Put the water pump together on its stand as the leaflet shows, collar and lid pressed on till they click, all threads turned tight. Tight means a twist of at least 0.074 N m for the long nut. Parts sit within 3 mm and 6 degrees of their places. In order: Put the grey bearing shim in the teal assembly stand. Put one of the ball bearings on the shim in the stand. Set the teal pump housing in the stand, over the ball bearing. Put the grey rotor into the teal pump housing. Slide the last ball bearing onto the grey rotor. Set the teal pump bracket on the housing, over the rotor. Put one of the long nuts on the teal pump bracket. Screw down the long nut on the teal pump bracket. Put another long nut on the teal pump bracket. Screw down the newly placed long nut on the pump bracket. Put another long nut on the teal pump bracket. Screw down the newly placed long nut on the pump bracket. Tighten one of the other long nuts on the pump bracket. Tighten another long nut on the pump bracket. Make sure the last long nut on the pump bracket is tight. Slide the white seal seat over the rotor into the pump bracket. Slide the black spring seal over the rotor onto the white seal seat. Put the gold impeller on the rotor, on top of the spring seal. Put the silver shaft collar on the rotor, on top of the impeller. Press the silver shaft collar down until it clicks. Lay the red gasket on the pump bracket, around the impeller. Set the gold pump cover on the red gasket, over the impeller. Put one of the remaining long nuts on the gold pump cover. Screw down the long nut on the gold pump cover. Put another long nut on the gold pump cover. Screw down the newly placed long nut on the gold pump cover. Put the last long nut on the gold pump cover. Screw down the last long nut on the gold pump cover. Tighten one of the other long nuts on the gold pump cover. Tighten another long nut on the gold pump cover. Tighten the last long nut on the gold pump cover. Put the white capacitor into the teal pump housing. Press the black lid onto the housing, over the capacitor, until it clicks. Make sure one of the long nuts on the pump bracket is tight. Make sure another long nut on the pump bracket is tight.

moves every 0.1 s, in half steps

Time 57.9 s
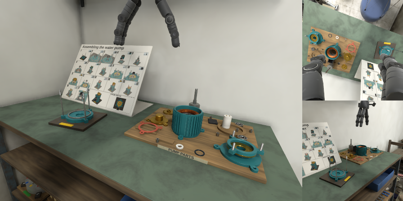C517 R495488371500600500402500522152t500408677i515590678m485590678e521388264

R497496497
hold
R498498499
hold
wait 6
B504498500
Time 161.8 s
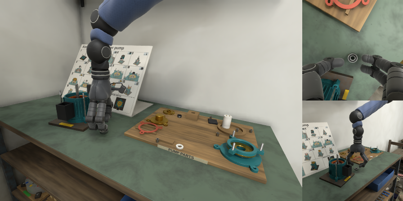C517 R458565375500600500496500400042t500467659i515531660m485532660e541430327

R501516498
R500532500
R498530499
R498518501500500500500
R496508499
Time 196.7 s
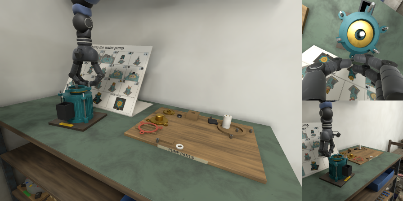C517 R428538418500600500400500505002t500486658i515512660m485509659e509413359

R496500499
R496502499
R496506499
R497506497
R497506497
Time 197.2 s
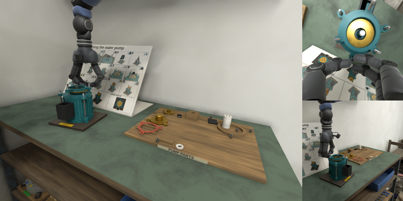C517 R428539418500600500400500505002t500486658i515512660m485509659e508414360

R499504498500504500500
R499500498500526500500e503510497
R501498498502550501500t500502500i500497499
R501498498502570501500
R501498496500582500500e503520497
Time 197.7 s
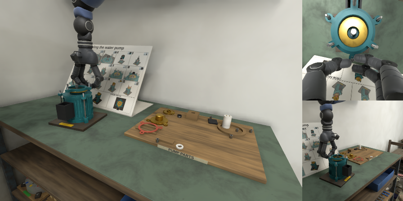C517 R428540418499600500407499538002t500486659i515512660m485509659e510417358

R501498496500572500500e497494503
R499498498500554500500e494482507
R498498499500530500500
hold
hold
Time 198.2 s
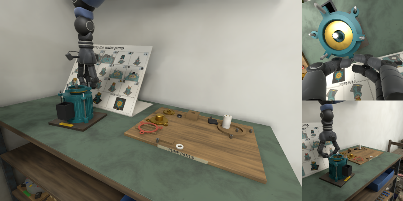C517 R429540417499600500431500573002t500485659i515511660m485509659e510415358

R496498499t500502499i500499500
R496498499501496498500t500501500
Rt500499500i500501500m500501500
R496498499500494500500t500498500i500502500m500503500
R495498494500478500500t500496500i500504500m500504500
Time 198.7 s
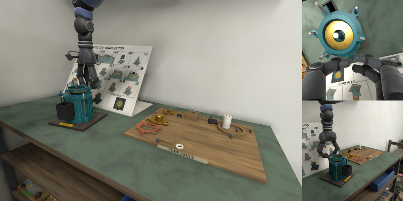C517 R429540417500600500428500569005t500484659i515513660m485510659e510415359

R493500489500460500500t500495500i500505500m500505500
R491500489500456500500t500497500m500506500
R495498490500462500500t500499500
R509498490500478500500t500501500
R521498492500492500500m500502501
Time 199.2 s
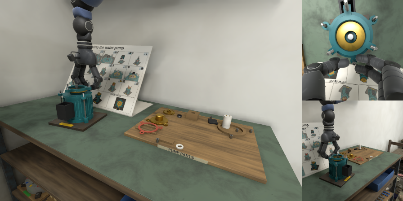C517 R430541415500600500410500544014t500481659i515517660m485517659e510413358

R513498504
R499498518e487500509
R499498525e487496509
R509498526
R521498514
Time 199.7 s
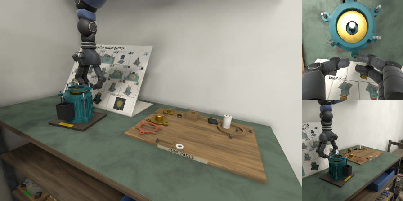C517 R432541420500600500410500544015t500481659i515519661m485518660e509412359

R521496506
R475498505i500497499
R427496508
R442496498
R491498483i500500499
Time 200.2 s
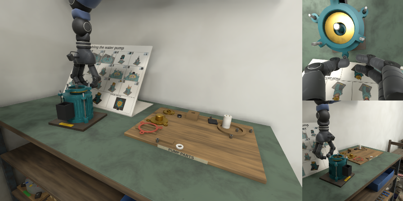C517 R425541421500600500410500544013t500481659i515517660m485518660e505414362

R512498472t500500499i500501500e520500487
R506498464e518498489
R491498466
R485498473
R510496488
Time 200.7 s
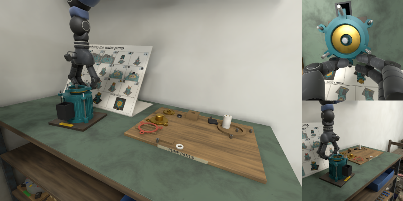C517 R426541414499600500410499544015t500480659i515518660m485518660e508413360

R535498500t500502499
R530498511
R507498519
R500498523
R508498521i500498500
